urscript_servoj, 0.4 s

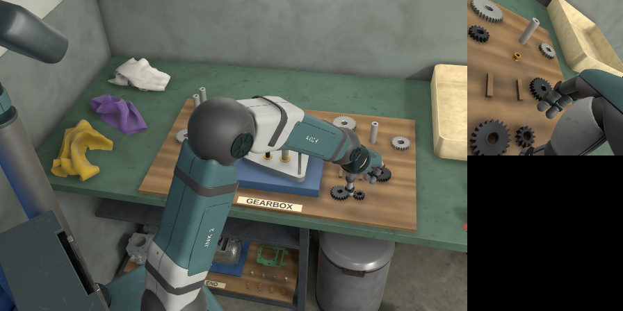R joints -7 18 114 11 3, 600 86 56, 0 4 -100, 100 8 0, 52, tips 15 13 125, 24 80 126, 7 80 125. Torso joints 479. Base. Camera -69 -478 930, 37 64 -67, 83 -55 -7
servoj([-0.1267, 0.3217, 1.9818, 0.1868, 0.0609])
rq_move(116)
set_thumb([0.015, 0.013, 0.125])
set_index([0.024, 0.080, 0.126])
set_middle([0.007, 0.080, 0.125])
set_torso([0.479])
set_base([0.000, 0.000, 0.0000])

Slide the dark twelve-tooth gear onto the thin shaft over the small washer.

servoj([-0.1278, 0.3656, 2.0037, 0.1212, 0.0616])
rq_move(160)
set_thumb([0.015, 0.021, 0.125])
set_index([0.024, 0.070, 0.126])
set_middle([0.007, 0.071, 0.125])
set_base([0.000, 0.000, 0.0005])
